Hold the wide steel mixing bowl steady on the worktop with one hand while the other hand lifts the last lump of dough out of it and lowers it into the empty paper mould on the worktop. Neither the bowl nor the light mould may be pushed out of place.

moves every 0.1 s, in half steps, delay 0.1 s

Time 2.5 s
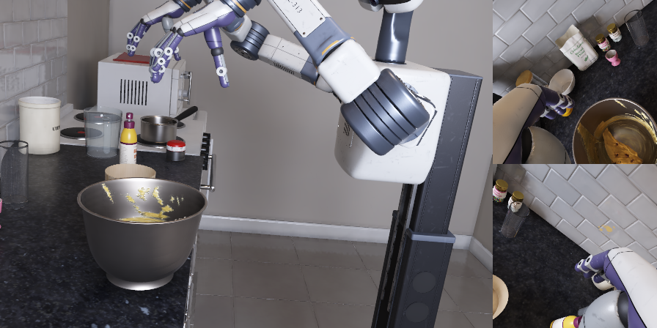C516 R441538590500600500400500496096t515488623i521606624m504606625r487607622l472604602e502527656 L475536480500600500600500504096t515512623i521394624m504394625r487393622l472396602e549534434

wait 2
Ri501500500r500489501l500498501
Ri502500500m501500500r500458494l502476507
Ri502500500m502500500r502437467l506446496
Rm502500500r503450448l507440468
Rl505462455
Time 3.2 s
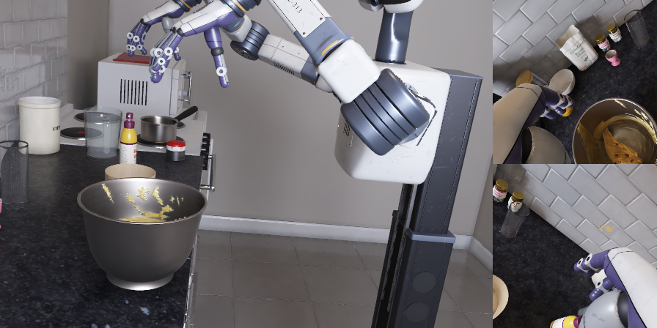C516 R441538590500600500400500496096t515488623i523605624m505606625r489549602l476561605e502527656 L475536480500600500600500504096t515512623i521394624m504394625r487393622l472396602e549534434

Rl501489465
Rl500500486
Rr500501495l500501494
hold
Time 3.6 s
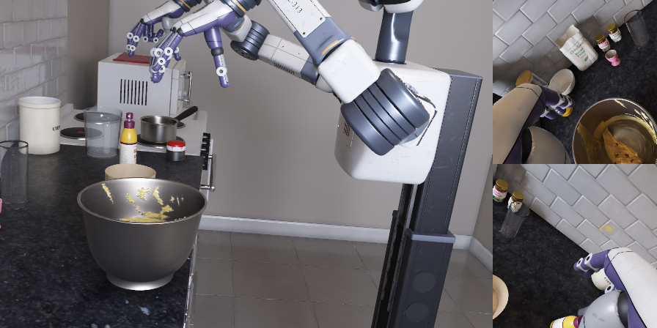C516 R441538590500600500400500496096t515488623i523606624m506606625r490539570l478538562e502527656 L475536480500600500600500504096t515512623i521394624m504394625r487393622l472396602e549534434

Li501500500r500511501l500502501
Li502500500m501500500r500542494l502524507
Li502500500m502500500r502563467l506554496
Lr503550448l507560468
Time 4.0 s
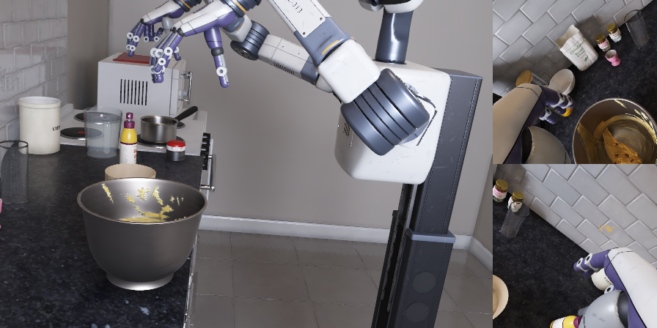C516 R441538590500600500400500496096t515488623i523606624m506606625r490540566l479539560e502527656 L475536480500600500600500504096t515512623i522395624m505394625r487424620l473412608e549534434

Ll505538455
Ll501511465
Ll500500486
Lr500499495l500499494
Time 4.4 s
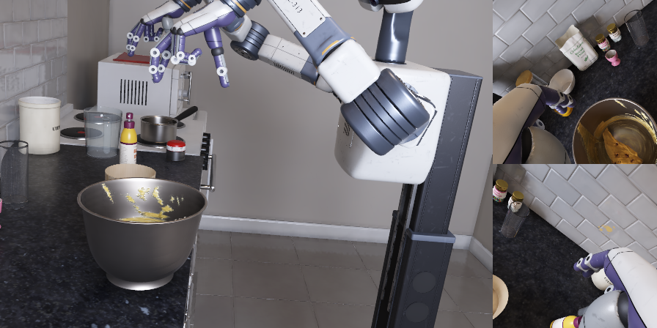C516 R441538590500600500400500496096t515488623i523606624m506606625r490540566l479539560e502527656 L475536480500600500600500504096t515512623i523394624m506394625r490461571l479462566e549534434

B500500504
B500500513
B500500526
B500500540
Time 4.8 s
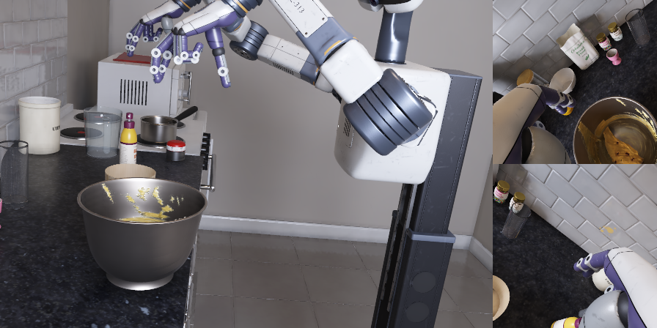C516 R440538587500600500400500494096t515488623i523606624m506606625r490540566l479539560e499527653 L477535478500600500600500506096t515512623i523394624m506394625r490460566l479461560e554534432

B500500552
B500500562
B500500570
B500500577
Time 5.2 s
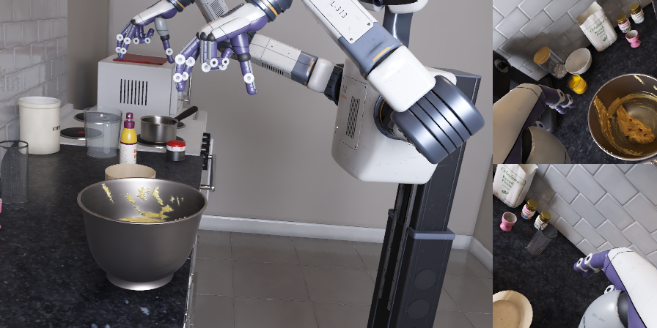C516 R439538566500600500402500481096t515488623i523606624m506606625r490540566l479539560e490527641 L490536463500600500598500519096t515512623i523394624m506394625r490460566l479461560e570534428

B500500580
B500500581
B500500579
B500500575
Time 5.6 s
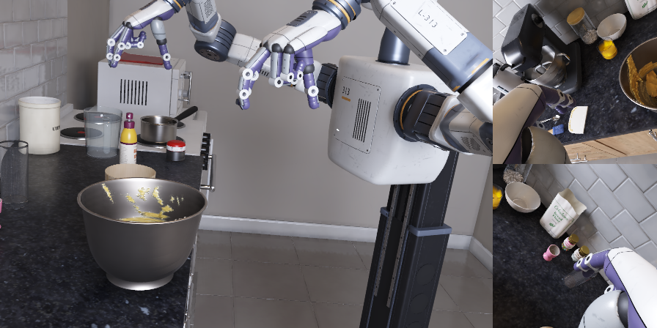C516 R445538526500600500410500457096t515488623i523606624m506606625r490540566l479539560e474527608 L520536439500600500590500543096t515512623i523394624m506394625r490460566l479461560e610534426

B500500568
B500500560
B500500549
B500500537
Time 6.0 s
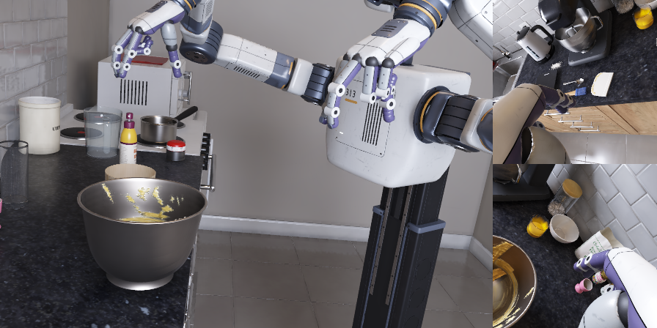C516 R454538501500600500418500443096t515488623i523606624m506606625r490540566l479539560e469527590 L543536428500600500582500558096t515512623i523394624m506394625r490460566l479461560e630534429

B500500523
B500500511
hold
hold
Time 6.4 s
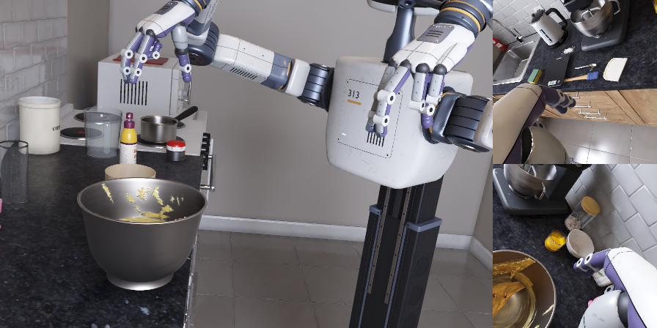C516 R460538490500600500423500436096t515488623i523606624m506606625r490540566l479539560e468527580 L554536424500600500577500564096t515512623i523394624m506394625r490460566l479461560e640534432

hold
hold
hold
R499504497500496500500t500511501i500485501m500488500 L492506504499502502500t500489501i500515501m500512500
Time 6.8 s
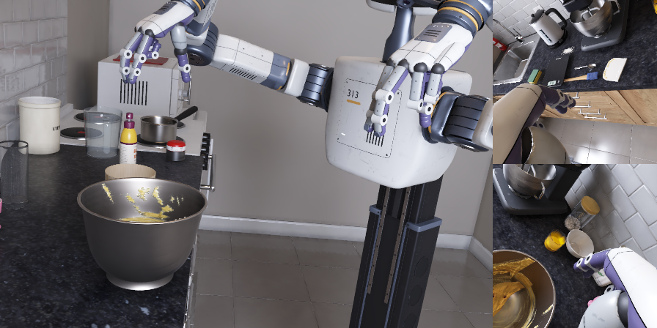C516 R460538491500600500423500436096t515488623i523606624m506606625r490540566l479539560e468527580 L553536424500600500577500564096t515512623i523394624m506394625r490460566l479461560e640534432

R499510494499492502500 L481512514499506502500
R495522489499484502500t500514501i501488500m500488500 L462524527496512502500t500486501i501512500m500512500
R494532484498476503500t500512500i501490500m500488500 L445534538495518504500t500488500i501509500m500512500
R493542478498466503500t500511500i500495500m500489500 L428546548494522505500t500489500i500505500m500511500
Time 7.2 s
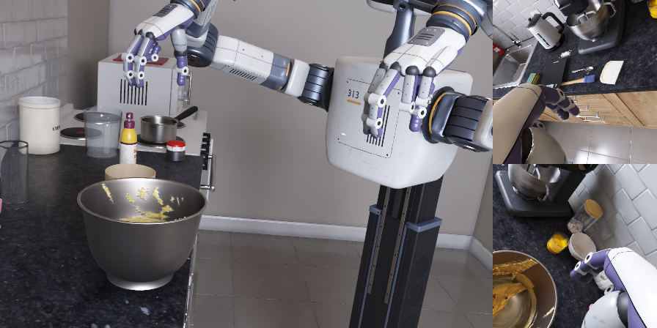C516 R459540489499600499427499431075t515502625i524590625m506593625r490540566l479539560e467530581 L549538428499600498580502560075t515498625i524410625m506407625r490460566l479461560e638535432

R494548474495462504500t500504500i500495500m500495500 L416554556494526508500t500496500i500505500m500505500
R493552471495458504500i500499500 L411558563492528509500t500497500m500502500
R493554471495458504500t500509500i500495500m500496500r500500499l500501499 L408558563492530509500t501485499i499508500m500507499r500500498l500499498e449516489
R492552473497460505500t500503500i500499500m500498500r500500499l500501500 L411558563492528509500t500495500i500502500m500503500r500500499l500499499e445514492
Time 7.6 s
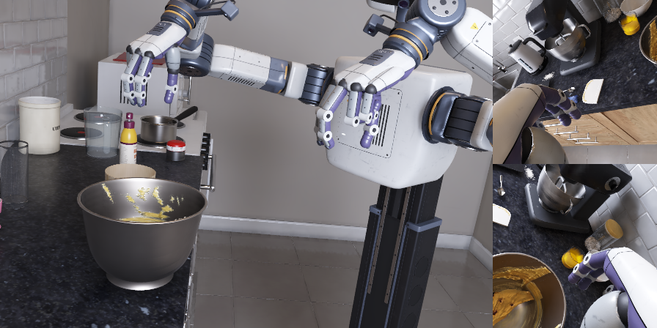C516 R458548485497600497444496417061t515508625i524584625m506585625r490540566l479539560e466536582 L536547437494600495588507547061t515491624i524416625m506415625r490460566l479461560e632538430

R492552473497460505500t501511499i499494499m500494499r500500499l500500499 L411560563494528508500t500502500i500499500m500499500r500500501e440518493
R492552473497458505500t500497500i500501500m500501500r500500501l501500500 L411560563493528510500r500500501l501500501e436520495
R493552471495458504500m500501500r500500501 L409558562492530509500e432520497
R493552471495460504500 L411558560492530509500
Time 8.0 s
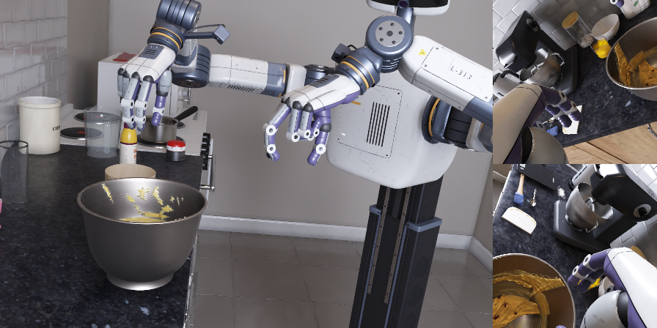C516 R457558480495600494468493405049t516516624i523580625m506581625r490540566l479539559e465543582 L519558449488599492594514530056t515488624i524418625m506417625r490460566l479461559e620541429

R492552473495460504500t500498500 L411558560492528509500
R492552473497458505500 L412558561493528510500
R494552474497458505500 L412558561494528508500
R495546475498464503500 L421552555493526507500
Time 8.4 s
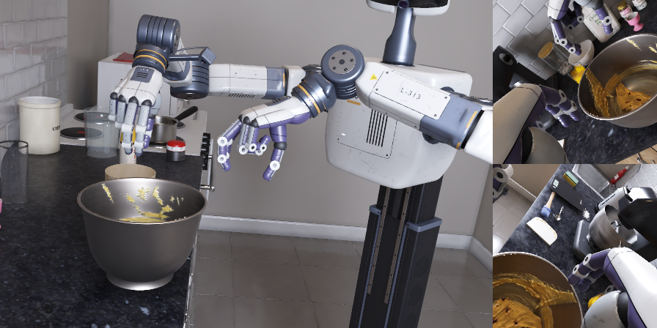C516 R455569474494599490499490401057t515511625i524582625m506583625r490540566l479539559e466552578 L499570463480597490597521508058t515489624i524417625m506416625r490460566l479461559e603548430

R495540479498468503500 L432544546493522507500
R497528483498476503500 L453530533495516507500e462514510
R497518491498484503500 L471520521498510503500
R501506496 L486508510
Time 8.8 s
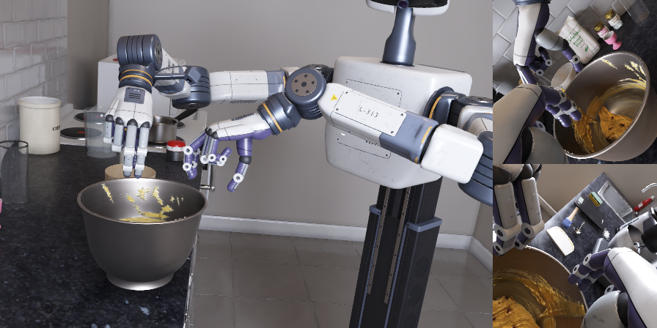C516 R454576470495599488518489402057t515511625i524582625m506583625r490540566l479539559e467556574 L488578471475596489597525494058t515489624i524417625m506416625r490460566l479461559e594551433

hold
hold
L501500498
hold
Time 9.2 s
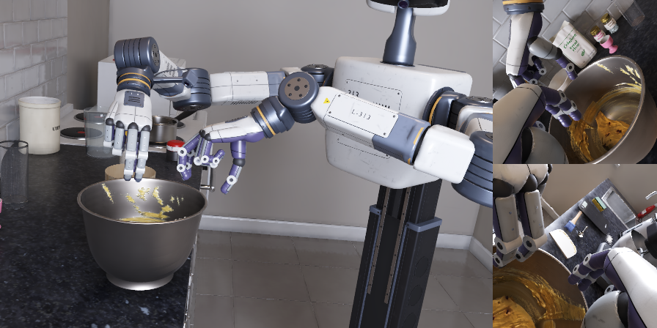C516 R454577470494599487520488403057t515511625i524582625m506583625r490540566l479539559e467556574 L486579472474596489597525493058t515489624i524417625m506416625r490460566l479461559e593551433

hold
L500508500t500494500i500505500m500505500
R500502500 L498520499
R498512499 L498540499i500505500m500505500
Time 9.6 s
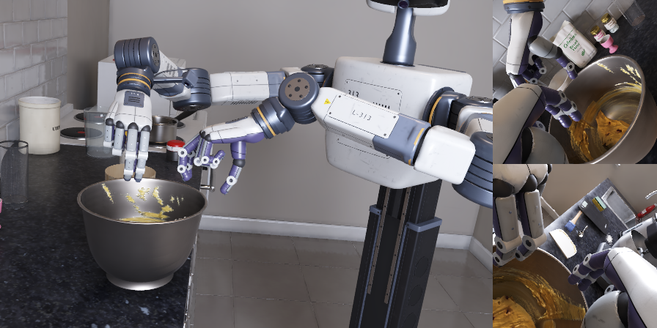C516 R454577470494599487520488403057t515511625i524582625m506583625r490540566l479539559e467556574 L486580472474596489597525493050t515485624i524421625m506420625r490460566l479461559e593552433

R498528496e499504504 L497554498t500496500i500505500m500505500
R497552493e501516503 L497564498t500496500i500505500m500505500
R496574492501500498500 L496564495t500496500i500505500m500505500
R497592491 L497552498t500496500i500505500m500505500
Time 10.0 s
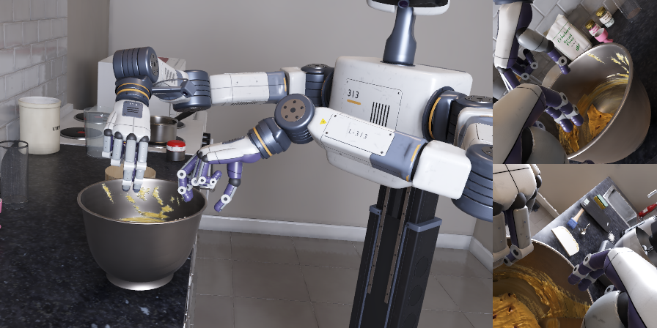C516 R453583469494599487520489403057t515511625i524582625m506583625r490540566l479539559e467557575 L486590471474596489597525493041t515481624i524426626m506425625r490460566l479461559e593556433

R496600488 L498536496t500496500i500505500m500505500
R496602488 L498516499t500496500i500505500m501505500
R495600489 Lt500496500i500506500m501505500
R497586491 Lt499495500i500506500m500505500
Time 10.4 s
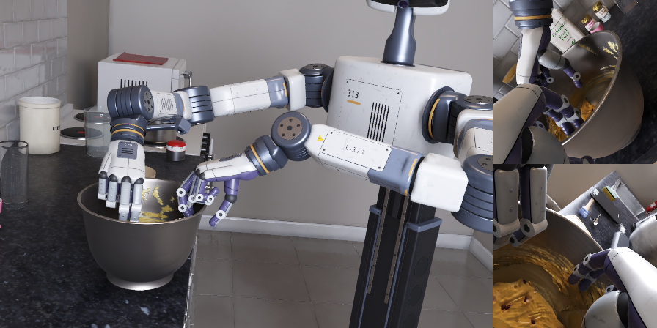C516 R452602467495599488520489403057t515511625i524582625m506583625r490540566l479539559e469566574 L485596471474596489597525493030t516477625i524432626m506431625r490460566l479461559e594561433

R497572493 Lt499495500i500506500m500505500
R498558496 Lt500495500i500506500m500505500
R497552498 Lt500495500i500506500m500505500
R498540496 Lt500495500i500506500m500505500
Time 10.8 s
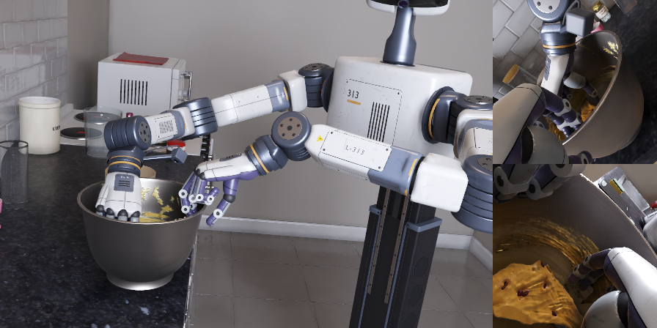C516 R452615466495599488520489403057t515511625i524582625m506583625r490540566l479539559e471574572 L485596471474596489597525493017t515471625i524440626m507438625r490460566l479461559e594561433

R498532499e504508498 Lt500495500i500506500m500505500
R498518499 Lt500495500i500506500m500505500
R498512499m500504501 Lt500495500i500505500m500505500
Lt500495500i500502499m500505500
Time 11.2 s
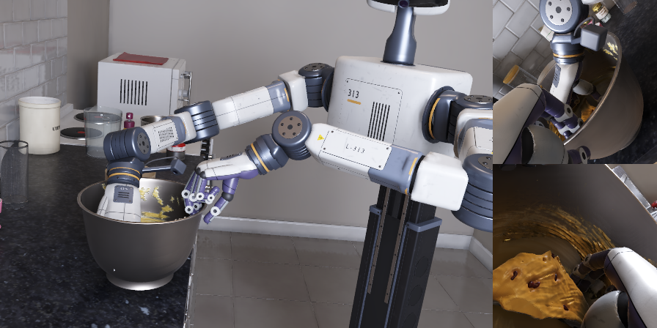C516 R452620466495599487520488403056t515511625i524583625m507580625r490540566l479539559e472576572 L486595471474596489597525493004t515464625i524446627m506445626r490460566l479461559e594560433

Rm500505501 L499504497t500495500i499502499m500505500
Lt500498499i499503498m500501499
Rm499506501 Lt501494498i499506498m499503498r500500499l500500499
Rm499507501 Lt501489496i499508497m499504497r500500497l500500497
Rm499507500
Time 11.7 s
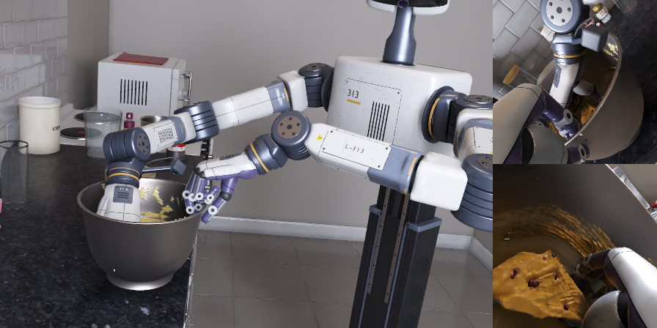C516 R452620466495599486520488403056t515511625i524583625m507580625r490540566l479539559e472576572 L485595471474596489597525493000t515463625i524448626m506447625r490460566l479461559e594561433

Rm499507500 Lr500500497l501500497
Lr500500497
Lr500500497l500500498
Lr500500497l500500498
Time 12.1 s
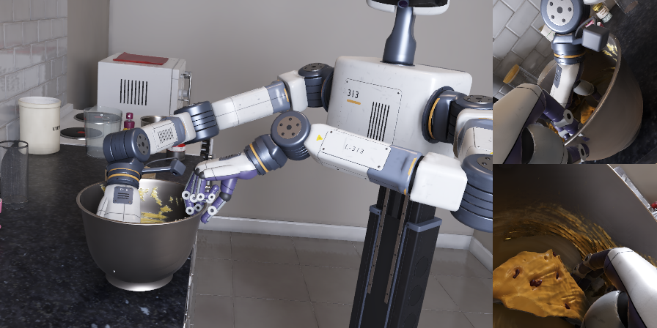C516 R452620465495599487520488403057t515511625i524584625m507583625r490540566l479539559e472576572 L485596471474596489597525493000t515462625i525449626m506447625r490460562l479461556e594561433

Rm499505501
Ri500498500 Lr500499497l500499498
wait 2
Lr499499498l500499499
hold
Ri499498500
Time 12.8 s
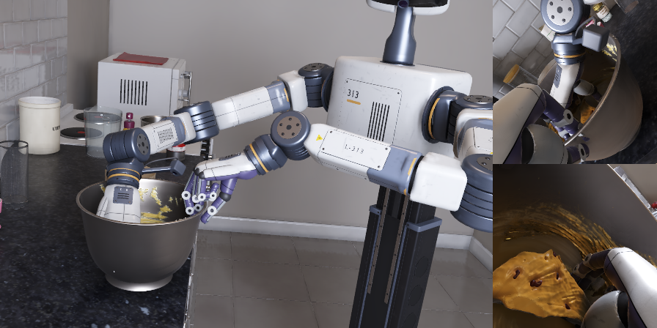C516 R452620465495599487520488403058t515511625i523583625m506583625r490540566l479539559e472576572 L485596471474596489597525493000t515462625i525448626m506447625r490458556l478458551e594561433

Lr500498499l500499499
Ri500497500
hold
Rm499504502
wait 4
Ri500499499m499504500
hold
hold
Ri500499500
hold
Ri500499501
hold
hold
Rt500506500i500493500m499496500
Rt500512500i500488500m500489500
